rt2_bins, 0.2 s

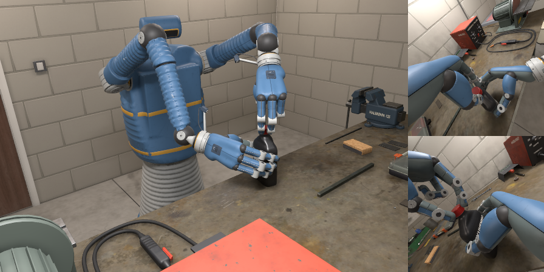R 851 -48 1021, 27 90 -34, 96 -29 0, 110, tips 26 8 198, 36 143 200, 7 144 200, -22 142 193. L 850 -44 1131, 0 0 -100, -79 61 0, 28, tips 31 -49 197, 41 -102 199, 10 -103 199, -19 -69 90. Camera 1693 -902 1594, -76 53 -38, 58 81 -5

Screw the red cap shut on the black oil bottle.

0 128 128 128 128 128 128 98 128 128 128 128 128 128 128 128 128 128 128 128 128 128 128 128 128 109 234 128 128 128 128 128 128 128 128 128 128 128 128
